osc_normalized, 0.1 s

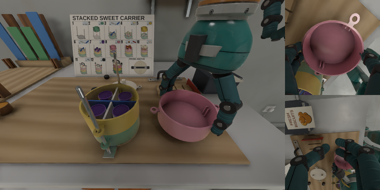R 404 -249 223, 1 0 -100, -100 2 -1, 10, tips 0 -14 146, 12 14 147, -12 13 147. L 348 -98 89, 0 0 -100, -86 -52 0, 113, tips 0 65 146, 12 -64 147, -12 -64 147. Base. Head 0 37. Camera 195 0 233, 80 0 -60, 0 -100 0

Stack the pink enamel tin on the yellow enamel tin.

[0.000, 0.000, 0.000, 0.000, 0.000, 0.000, 0.84, 0.000, 0.000, 0.000, 0.000, 0.000, 0.000, 0.000, 0.000, 0.000, 0.002, 0.060, 0.134, -0.001, -0.003, 0.140, -0.55, 0.000, 0.000, 0.000, 0.000, 0.000, 0.000, 0.000, 0.000, 0.000, 0.000, 0.000, 0.000, 0.000, 0.000]
